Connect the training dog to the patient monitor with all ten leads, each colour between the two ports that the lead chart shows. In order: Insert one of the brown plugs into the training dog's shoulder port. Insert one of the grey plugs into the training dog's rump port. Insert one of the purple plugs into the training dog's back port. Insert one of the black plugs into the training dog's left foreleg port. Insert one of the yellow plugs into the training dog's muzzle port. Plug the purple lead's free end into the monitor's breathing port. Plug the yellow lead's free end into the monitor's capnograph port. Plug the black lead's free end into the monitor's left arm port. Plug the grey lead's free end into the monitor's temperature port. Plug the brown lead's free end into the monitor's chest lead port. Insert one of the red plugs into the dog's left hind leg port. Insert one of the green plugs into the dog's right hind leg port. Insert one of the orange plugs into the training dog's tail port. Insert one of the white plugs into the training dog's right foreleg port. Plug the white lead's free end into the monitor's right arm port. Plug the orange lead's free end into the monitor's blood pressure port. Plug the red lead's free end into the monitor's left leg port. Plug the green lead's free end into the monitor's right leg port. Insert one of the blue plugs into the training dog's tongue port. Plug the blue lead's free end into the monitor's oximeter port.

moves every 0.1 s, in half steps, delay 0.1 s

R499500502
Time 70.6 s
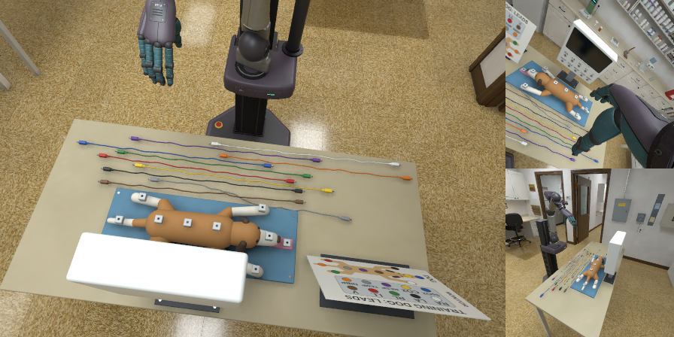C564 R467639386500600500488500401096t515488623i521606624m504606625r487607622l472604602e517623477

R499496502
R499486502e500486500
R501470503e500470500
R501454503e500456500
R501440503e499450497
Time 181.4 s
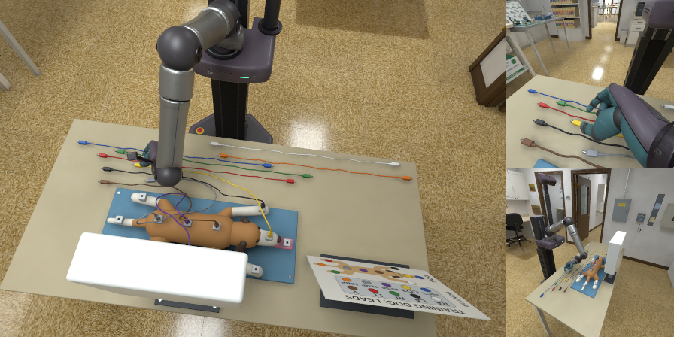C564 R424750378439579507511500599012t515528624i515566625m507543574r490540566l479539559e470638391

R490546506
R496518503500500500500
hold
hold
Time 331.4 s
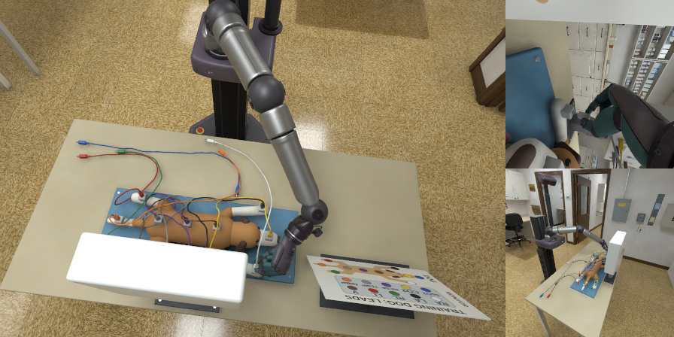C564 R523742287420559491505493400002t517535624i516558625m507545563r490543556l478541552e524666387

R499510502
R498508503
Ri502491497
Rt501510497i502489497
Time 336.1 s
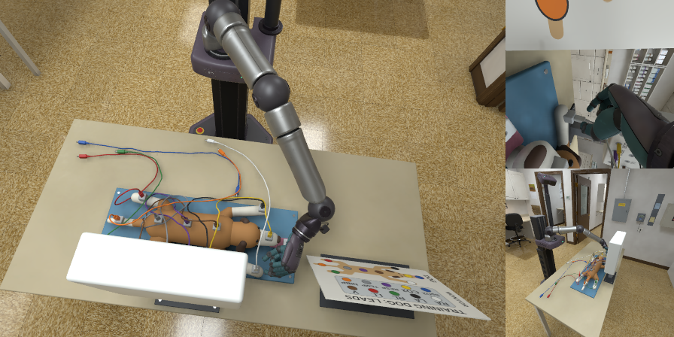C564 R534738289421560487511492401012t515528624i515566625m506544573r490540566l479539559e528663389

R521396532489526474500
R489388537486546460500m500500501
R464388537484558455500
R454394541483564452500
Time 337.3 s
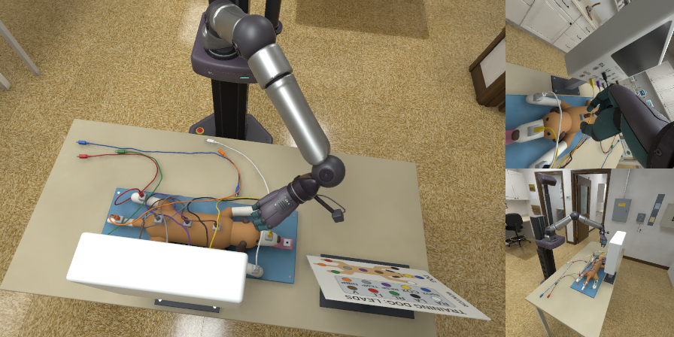C564 R522706315474596510421484441012t515528624i515566625m506544574r490540566l479539559e510624399

R452498599474578481500
R453498597476580486500e483456531
R454500596476580489500
R456500597477580492500
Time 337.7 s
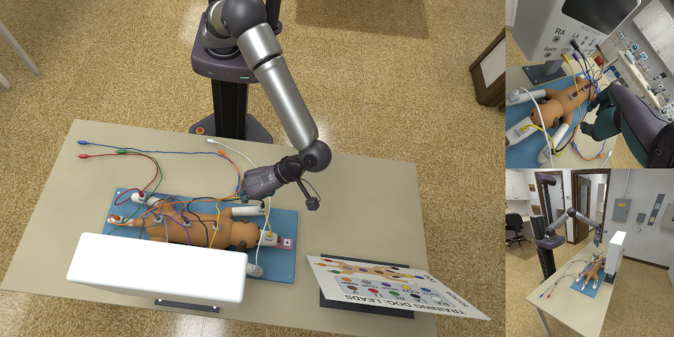C564 R515706331488599503402489482012t515528624i515566625m506544574r490540566l479539559e506615404

R456500597478580495500
R456500597478580499500
R458500596477582504500
R459500594479582509500
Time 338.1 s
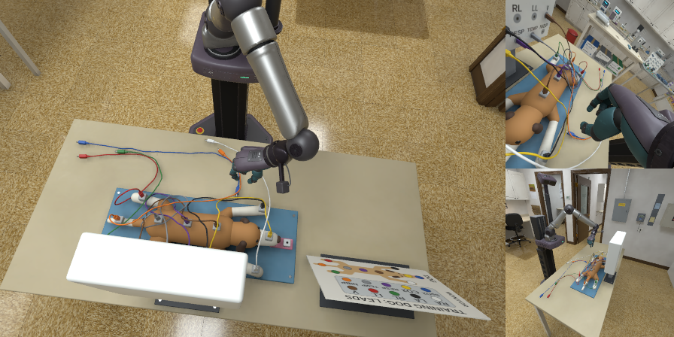C564 R509706346490599494404492528012t515528624i515566625m506544574r490540566l479539559e504610410

R461500591479582513500
R461502591480580516500
R463504592481580517500e503484520
R464518594483578518500
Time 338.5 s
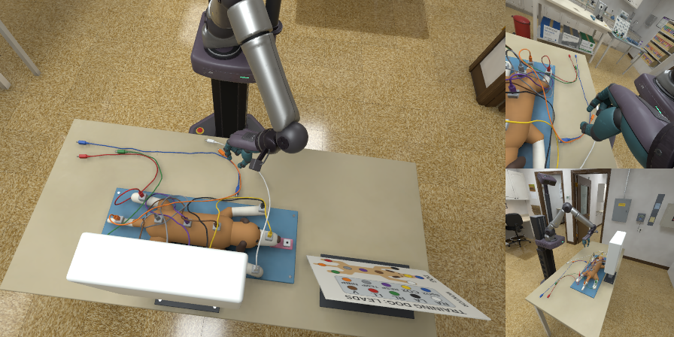C564 R502706360479597488427493568012t515528624i515566625m506544574r490540566l479539559e503606413

R468540599484576521500
R472566601486570524500
R475584603488566525500e493528467
R476594601490562526500e473540450
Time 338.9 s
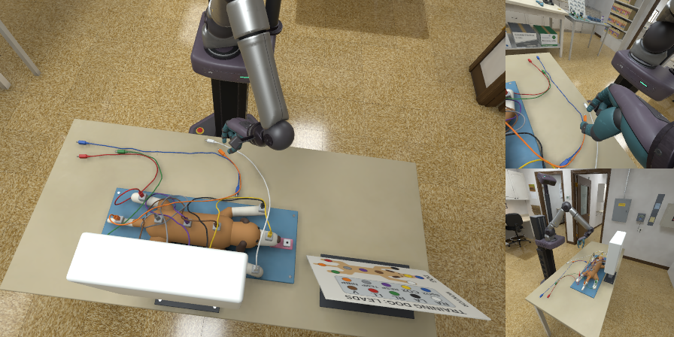C564 R497713376463592492463493592012t515528624i515566625m506544574r490540566l479539559e504607412

R476598601492560527500e452550439
R477600599492558527500e439560432
R478602598492556527500e430570432
R476606589492550523500e422582430
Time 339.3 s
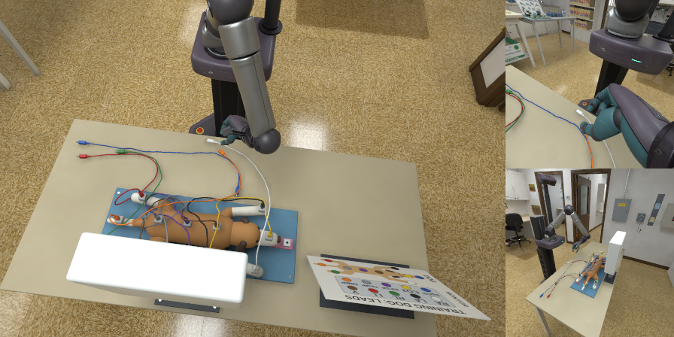C564 R492732395446584504501496600012t515528624i515566625m506544574r490540566l479539559e495617402

R474614575495542518500e415598430
R474612554496530511500e417604436
R479604534e440598448
R484578516e467572465
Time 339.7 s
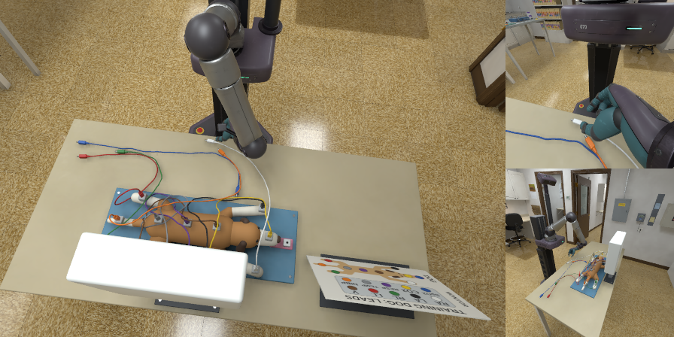C564 R488748405440579513520499598012t515528624i515566625m506544574r490540566l479539559e483633391

R491544509498502499500e485540482
R495518504
hold
hold
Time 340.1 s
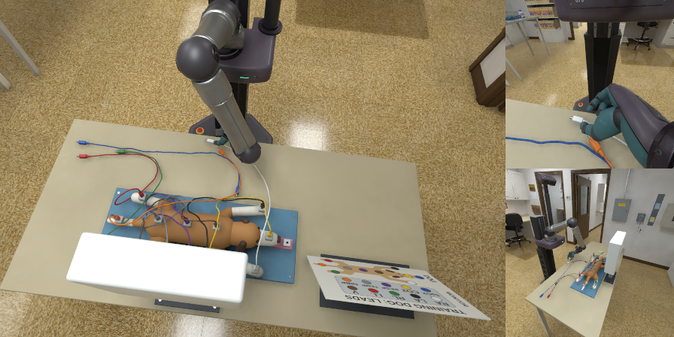C564 R487755406440579513521500598012t515528624i515566625m506544574r490540566l479539559e481638389

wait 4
R500500500
hold
hold
hold
R491514504500504500500
R483528506500508500500
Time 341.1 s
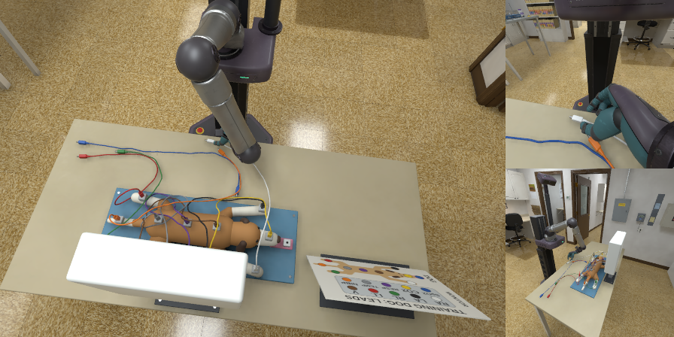C564 R487756406440579513522500598012t515528624i515566625m506544574r490540566l479539559e481638388

R477534508
R477532508
R479528509
R480524507
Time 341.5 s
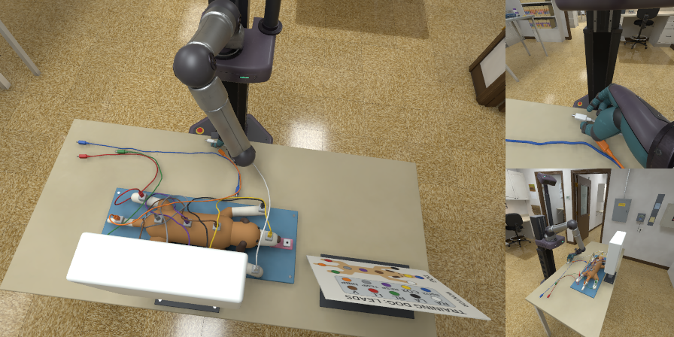C564 R483762407440579515525500597012t515528624i515566625m506544574r490540566l479539559e479643387

R485516506
hold
R496504503
Rt499500500
hold
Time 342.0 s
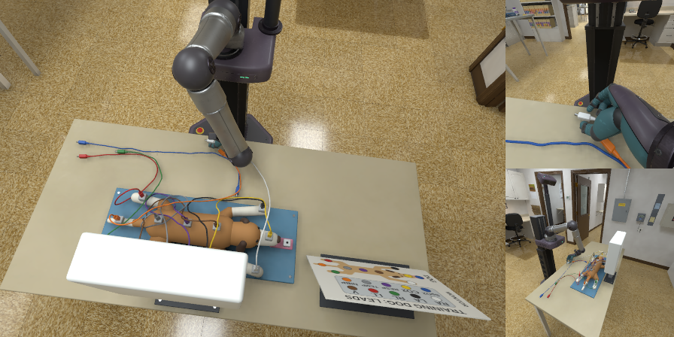C564 R482763407440579515525500597012t516528624i515566625m506544574r490540566l479539559e478644386

Rt498500500
Rt498504500i500496500
Rt499504500
Rt499505500
Rt498505500i500495500
Rt498505500
Rt498505500i500495500
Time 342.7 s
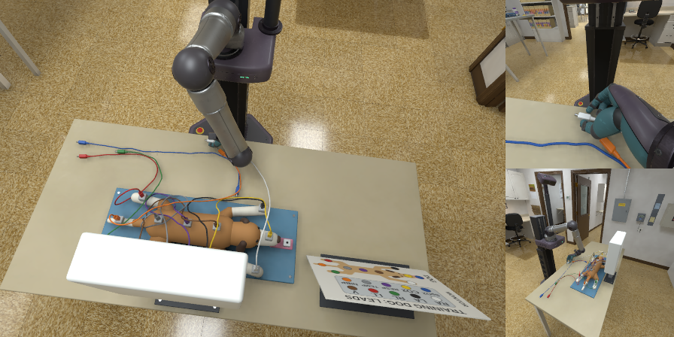C564 R482763408440579516525499597006t517532625i515562626m506544574r490540566l479539559e478644386

Rt498506500i500494500
Rt499506500i501494500
Rt499505498i501495498
Rt499511495i502489495m500500498r500500498l500501498
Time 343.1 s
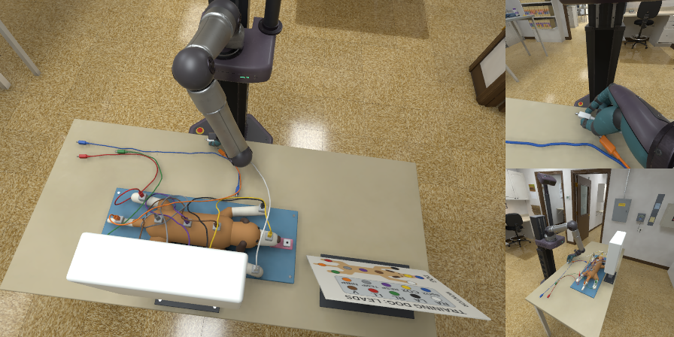C564 R482763408440579516525499597002t517535626i516560627m506544574r490540566l479539559e478644386

Rt500517493i503483493m500500497r500500497l501500497
Rt500518493i503483493l501500497
Rm500500497r500500497l501501497
Rm500500497r500500497l500500498
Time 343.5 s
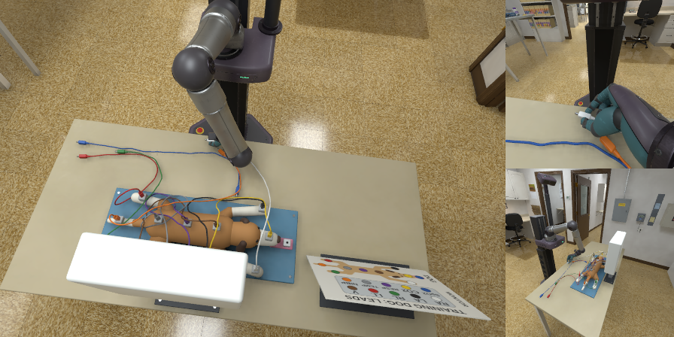C564 R482764407440579515525500597000t517536624i517558625m506544571r490540563l479539557e478644386

Rm500500497l500500498
Rm500500497r500500497l500500498
R499496502
R499484502m500500497r500501497l500501498
R499468502
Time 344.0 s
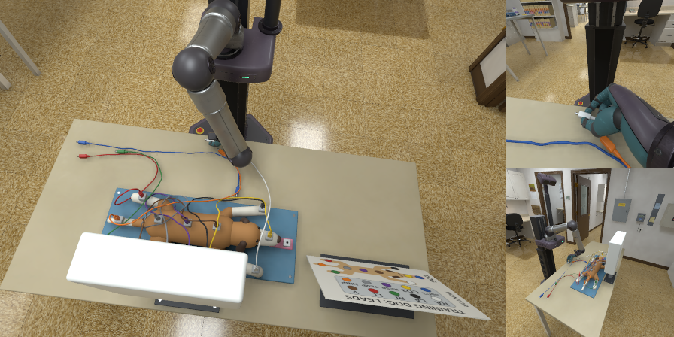C564 R482763407441579515525500597000t517536624i517558625m506544567r491540559l479540553e478644387

R499448502t500512496i501488496m500500497r499501498l500501498
R499424497500496500500t500507498i500493498m500500497
R500398488500488500500m500501498r499501499l500501499
R500380479500476500500r500502499
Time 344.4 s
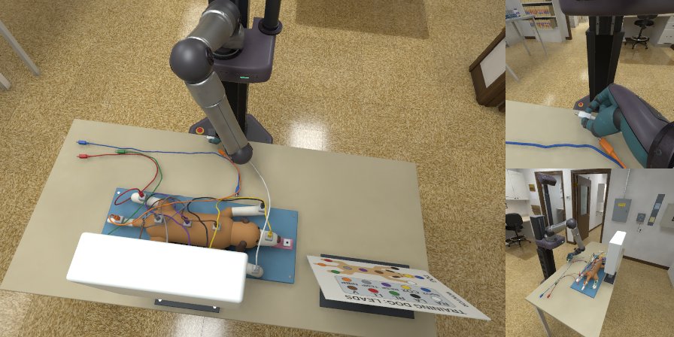C564 R482754407441579514523500597001t516536624i516559626m506544564r490541557l478541551e477634391

R500374468500466500500t501508497i501491497
R500374459500458500500t501510497i502489497
R502374455502452501500t501512496i502488496
R500376454502450501500t501514496i502486495
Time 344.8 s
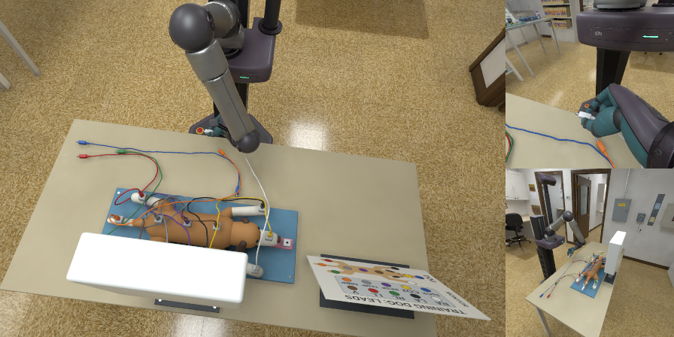C564 R482734401440580503504500600001t516536624i516559626m506545563r490543556l478542551e480618401

R500376454502450501500t501515495i502484494
R498376453500450500500t502517494i503483493
R499376452500450500500
R500386450500450500500
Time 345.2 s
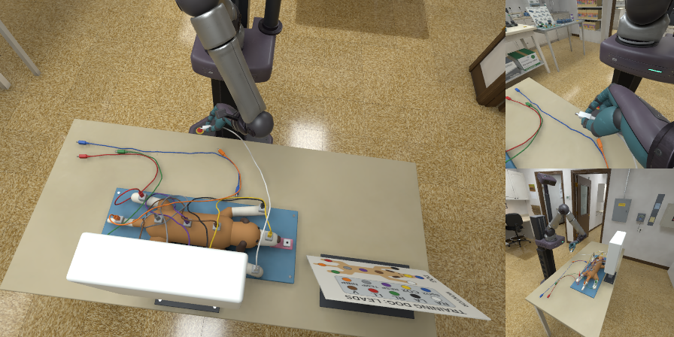C564 R482713392442580486476500597001t516536624i516558625m506545563r490543556l478542551e483605414

R503400445500452500500i503484494
R506424435499452502500
R510452423499452502500
R513476415500450500500
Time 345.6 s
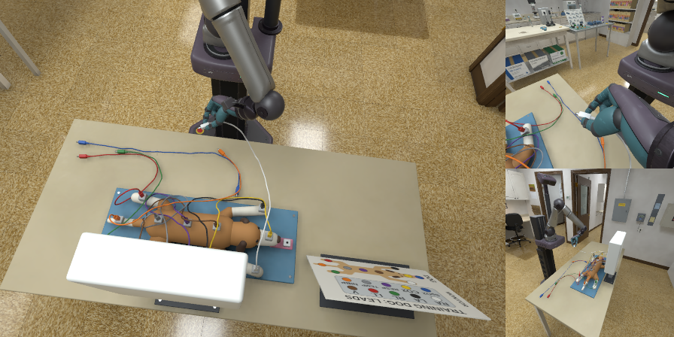C564 R483698382448580470450500587001t517536624i516558625m506545563r490543556l478542551e484599423

R515492410500450500500
R516498408500450500500
R516498408500450500500
R516498408500450500500
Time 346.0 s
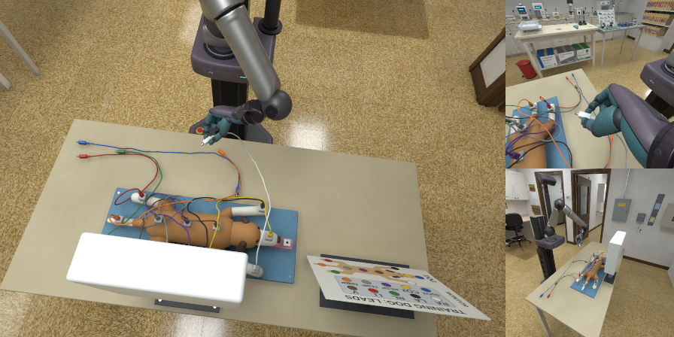C564 R486696366458580458428499569001t517536624i516558625m506545563r490543556l478542551e485601420

R516498408500450500500
R518498402498452499500
R520494394498452499500
R525488386498458499500
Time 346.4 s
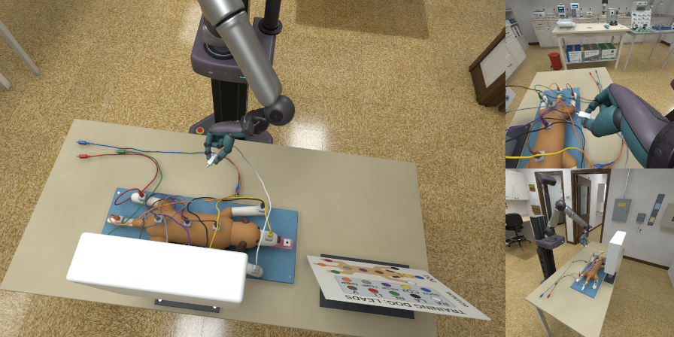C564 R490696349472581448412499547001t517536624i516558625m506545563r490543556l478542551e484603417

R529482377498468499500
R534476373498476499500
R538474370498480499500
R539474368500482500500
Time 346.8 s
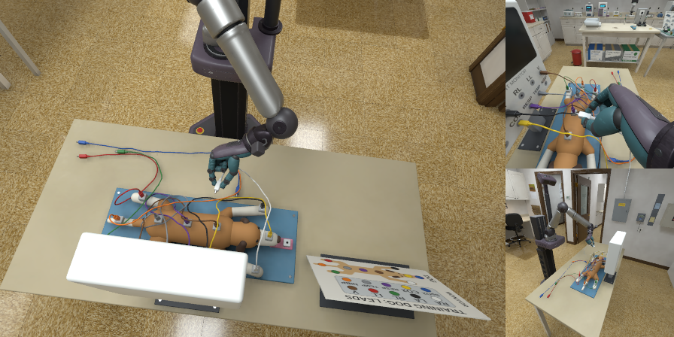C564 R496693329482581444405500530001t517536624i516558625m506545563r490543556l478542551e486609409

R539476368500484500500
R531494373498486499500t503517494
R524528383498490499500
R511552398498492499500
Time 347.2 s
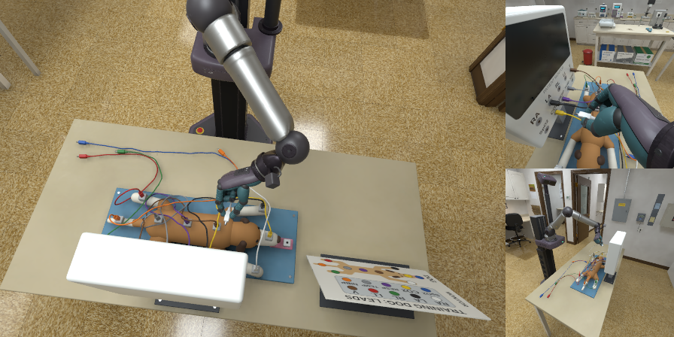C564 R502691307487581443402499521001t517536624i516558625m506545563r490543556l478542551e490620399

R501560416
R494548440
R495528468
Rt502514495i502486495
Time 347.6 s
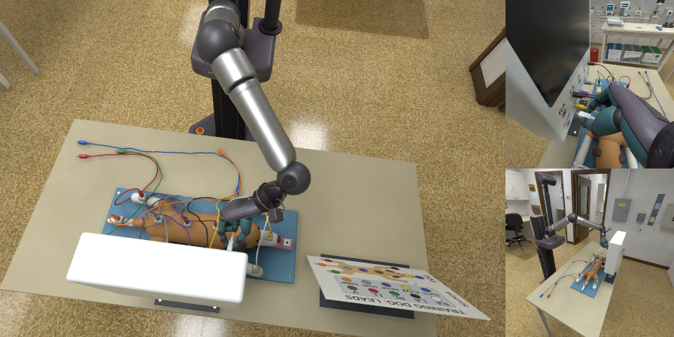C564 R503700293489581443402499519001t518536624i516558625m506545563r490543556l478542551e494631391

Rt501509497i500491497m500500499
Rt501507498i500493498
R497498501m500500501
Rm500500501
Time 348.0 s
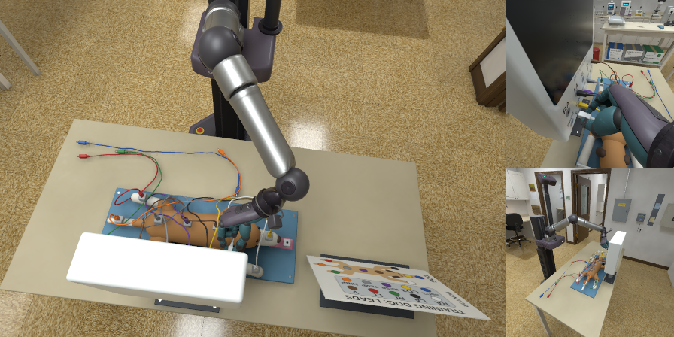C564 R503700292489581442402500519001t518536624i516559626m507545563r490543556l478542551e494632391

hold
hold
R499496493
R501494482
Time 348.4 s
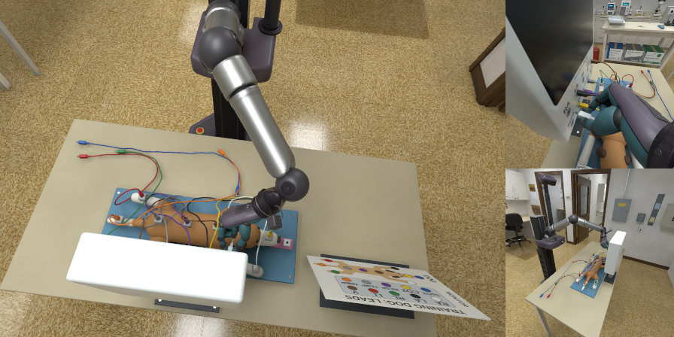C564 R503700292489581442402500519001t518536624i516559626m507545563r490543556l478542551e494632391

R501494478
R499496481
R496496486
R496496491
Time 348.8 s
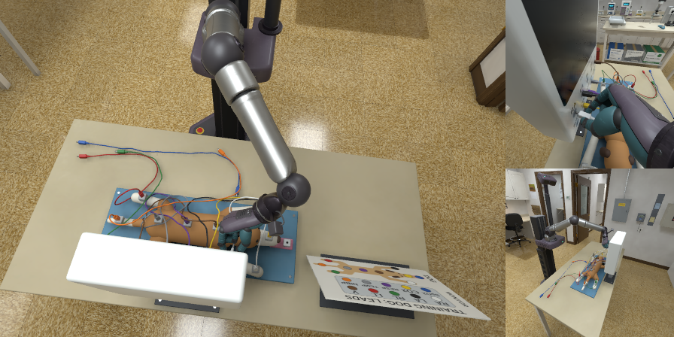C564 R503700288489581443402500519001t518536624i516559626m507545563r490543556l478542551e496635389

R497498494
Rt501509497i502490496
Rt501511497i502488496
Rt501513496i502487495
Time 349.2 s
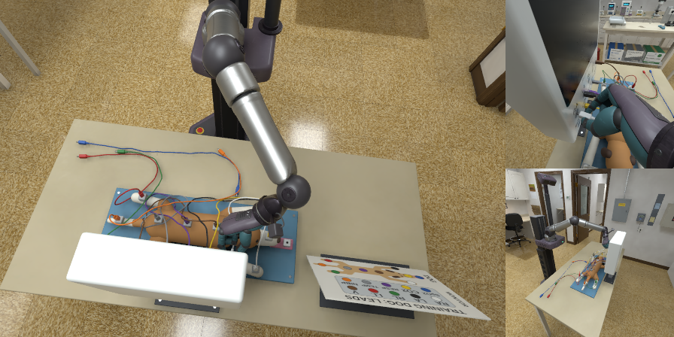C564 R503700287489581442402500519001t517536624i516559625m507545563r490543556l478542551e496636389

R497498498t502514495i503485495m500500499
Rt502516495i503483494
Rt504525489i505474488m500500501
Rt505533484i507466482m500500501
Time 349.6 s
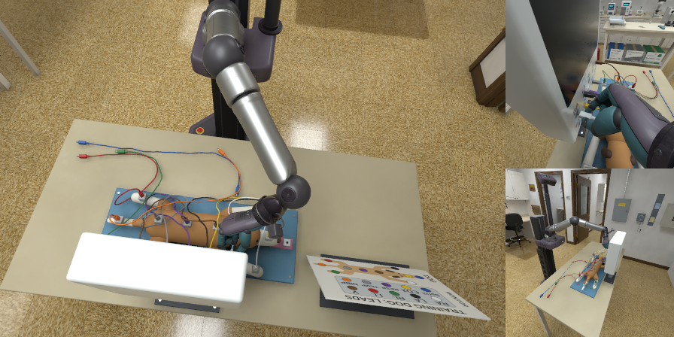C564 R503700287489581442402500519000t517537624i516559625m507545563r490543556l478542551e496636389

R497500496t505533483i507466481
R497498494t505533483m500500499
R500500488
R504500484
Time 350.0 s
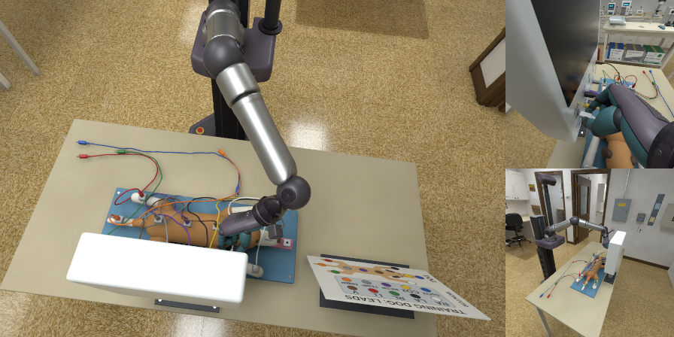C564 R503700287489581443402500519000t516538624i516559625m507545563r490543556l478542551e496637388

R505502482
R506502481
R502502480t504532483
R498502483
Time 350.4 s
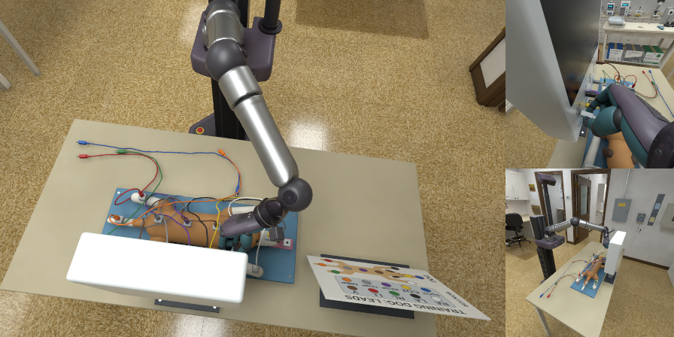C564 R504700286488581443402499520000t514540623i515561626m507545563r490543556l478542551e498639388

R493502484
R492504486
R491504488
hold
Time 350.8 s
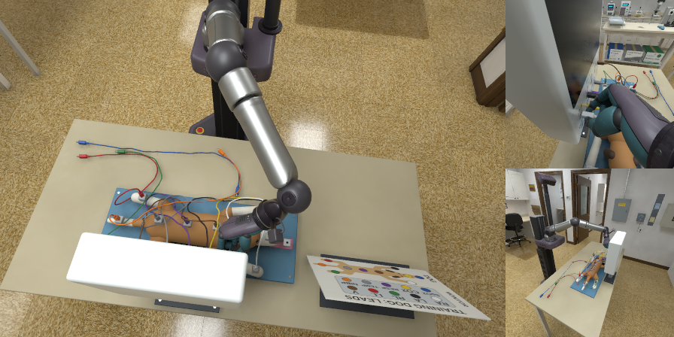C564 R503700284488581443402499519000t511540622i515561626m507545563r490543556l478542551e498640387

hold
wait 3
R497500498
R496500503
R496498507
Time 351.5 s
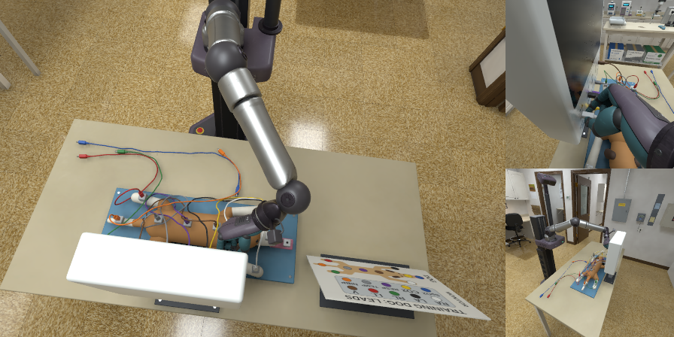C564 R503700284488581442402500519000t512540623i515561626m507545563r490543556l478542551e497639387

R495498509
R495498509
hold
Rt506528486i506468484
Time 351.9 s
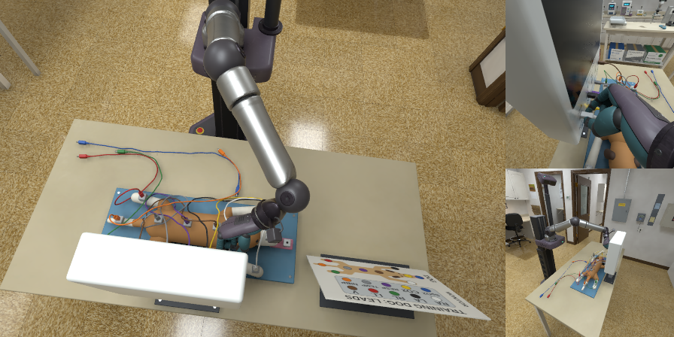C564 R502700285489581442402500519000t513539623i516560626m507545563r490543556l478542551e496638388

Rt507531484i507465482
hold
Rt507532483
Rt503517493i503481493
Rt500501500i501500500
Rt500498500i500502500
Rt500497500i500504500
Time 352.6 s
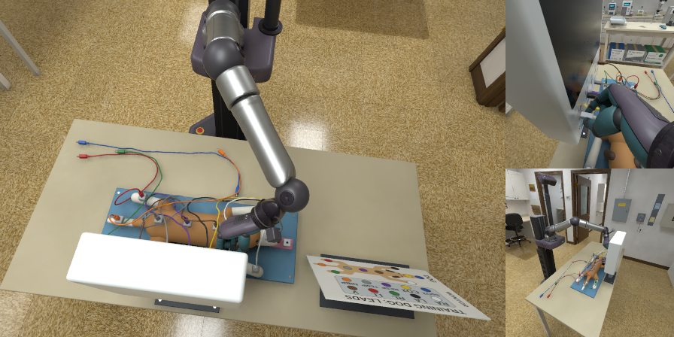C564 R502700285489581442402500518001t513537624i516561626m507545562r490543556l478542551e496637388

Rt500492500i499507500m500500502r500499502l500499501
Rt501491500i499506499m500497504r500500504l501497503
Rt502493501i499502500m500499507r500499504l500498505
Rt502497501i500499500m500500506r500497504l500499503
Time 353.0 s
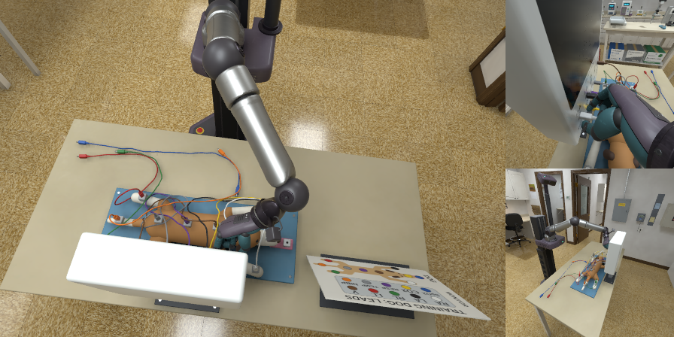C564 R502700285489581442402500519012t514528624i515568625m507543567r490542560l479539554e496637388

R499488506i500498500m500500503r500498504l500500502
R499472513m499501504r500499505l500501503
R501458523m500500502
R501450530m500500502r500500502
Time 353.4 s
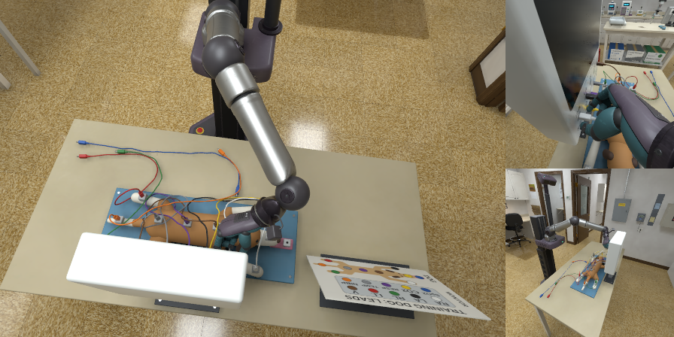C564 R502697287489581442402500519012t515527625i515566626m506544572r490540565l478540558e495635389

R504442543500502500500m500500502r500500501l501500501
R505432562500504500500
R507442586500512500500m500500502
R507468611500524500500l500499501
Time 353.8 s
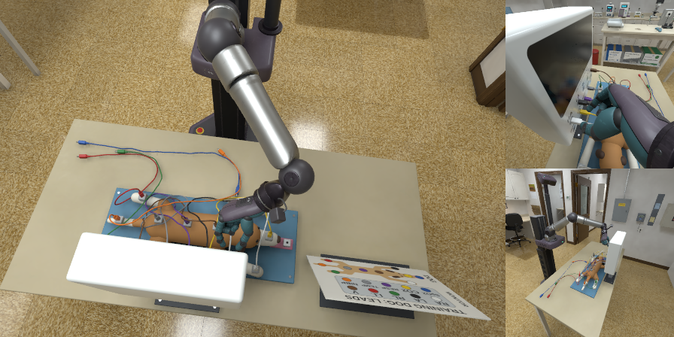C564 R503687296488581442402500521012t515527625i515566625m506543573r490540566l479540559e493625395

R508502626500536500500
R508526630500544500500
R506538629502548501500
R504542625502550501500
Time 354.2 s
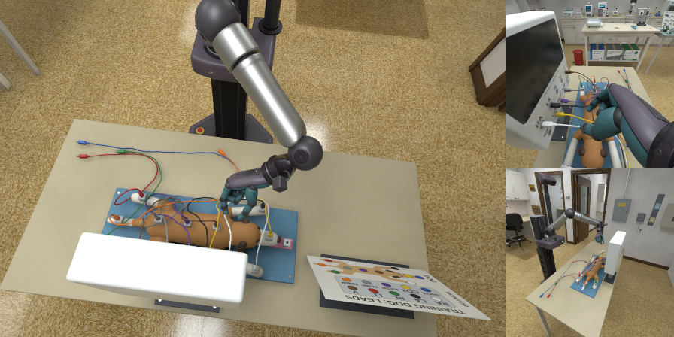C564 R504689316475580446409500542012t515527625i515566625m507543574r490540566l478539559e493618400

R504538617502550501500
R502532604502550501500
R501526590502550501500
R499522580502550501500e518506496
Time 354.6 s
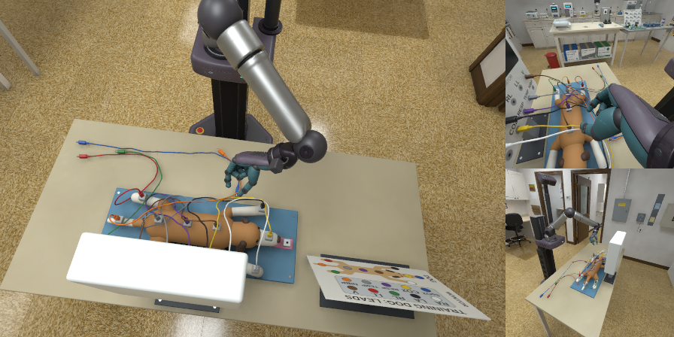C564 R504695334461580455424500565012t515527625i515566625m507543574r490540566l478539559e495618400

R498518574500550500500e523504499
R498514570499550502500
R498514570500550500500
R496514569502550501500
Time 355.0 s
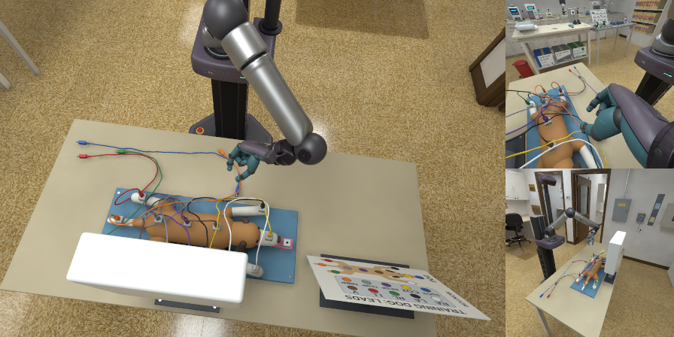C564 R504697346450580467445500584012t515527625i515566625m507543574r490540566l478539559e497618401

R496516569502550501500
R496514569500550500500
R496514569500550500500
R494514568500550500500
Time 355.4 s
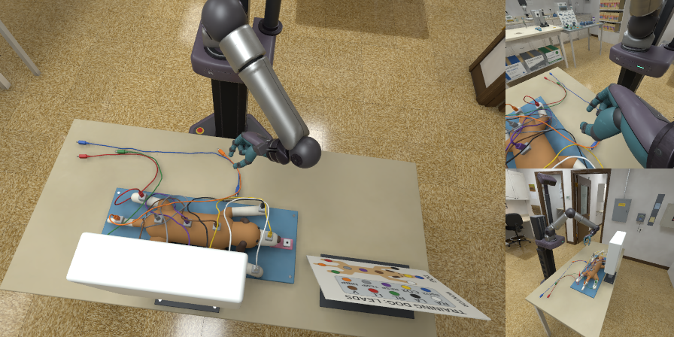C564 R503700358442580483471499596012t515527625i515566625m507543574r490540566l478539559e496619400

R494514568500548500500
R494514568500548500500e470498500
R494514568500550500500
R494514568500550500500
